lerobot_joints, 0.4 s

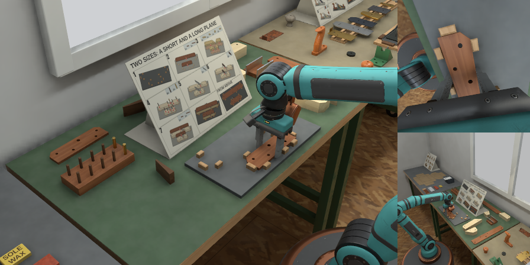R joints 20 -26 130 1 75 99, 366 -111 877, 0 1 -100, 87 -50 0, 55. Base. Camera 340 978 1730, 17 -79 -60, -98 -20 -1
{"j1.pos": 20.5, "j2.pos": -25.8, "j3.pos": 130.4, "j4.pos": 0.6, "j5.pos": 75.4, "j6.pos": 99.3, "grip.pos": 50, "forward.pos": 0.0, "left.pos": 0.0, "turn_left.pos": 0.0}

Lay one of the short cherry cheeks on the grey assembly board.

{"j1.pos": 20.4, "j2.pos": -25.8, "j3.pos": 130.5, "j4.pos": 0.4, "j5.pos": 75.3, "j6.pos": 99.5, "grip.pos": 41, "forward.pos": -0.1, "left.pos": 0.0, "turn_left.pos": 0.0}
